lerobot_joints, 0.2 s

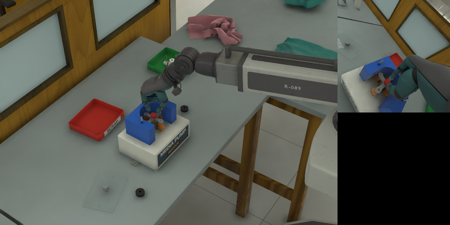R joints -12 84 50 8 -48 -13, 663 165 165, 0 0 -100, 93 37 0, 4, tips 16 30 121, 16 63 122, 6 36 85, -9 31 77, -18 32 69. Torso joints 697. Base. Camera -139 1199 1337, 43 -60 -67, -82 -57 -2
{"j1.pos": -12.0, "j2.pos": 84.4, "j3.pos": 50.0, "j4.pos": 7.9, "j5.pos": -48.2, "j6.pos": -13.1, "grip.pos": 5, "thumb_x.pos": 15.5, "thumb_y.pos": 30.3, "thumb_z.pos": 120.9, "index_x.pos": 15.7, "index_y.pos": 63.5, "index_z.pos": 122.1, "middle_x.pos": 6.0, "middle_y.pos": 35.8, "middle_z.pos": 85.4, "ring_x.pos": -8.7, "ring_y.pos": 31.2, "ring_z.pos": 77.1, "little_x.pos": -18.1, "little_y.pos": 31.9, "little_z.pos": 69.1, "t1.pos": 696.7, "forward.pos": 0.0, "left.pos": 0.0, "turn_left.pos": 0.0}

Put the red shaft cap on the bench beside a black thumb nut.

{"j1.pos": -12.0, "j2.pos": 84.4, "j3.pos": 50.3, "j4.pos": 7.9, "j5.pos": -48.1, "j6.pos": -13.2, "grip.pos": 10, "thumb_x.pos": 15.2, "thumb_y.pos": 27.3, "thumb_z.pos": 121.7, "index_x.pos": 15.4, "index_y.pos": 67.8, "index_z.pos": 122.8, "middle_x.pos": 6.0, "middle_y.pos": 36.1, "middle_z.pos": 86.8, "ring_x.pos": -8.8, "ring_y.pos": 31.4, "ring_z.pos": 77.4, "little_x.pos": -18.1, "little_y.pos": 32.1, "little_z.pos": 71.1, "t1.pos": 696.7, "forward.pos": 0.0, "left.pos": 0.1, "turn_left.pos": 0.0}
